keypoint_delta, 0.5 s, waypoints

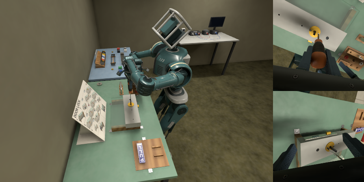R 17 714 1040, 7 85 -53, 41 -50 -76, 110. L -59 624 920, 0 100 1, -35 -1 94, 28. Base. Camera 887, -1 59 81, 100 1 0

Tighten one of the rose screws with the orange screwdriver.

R499500500 L499503501515500474485500524
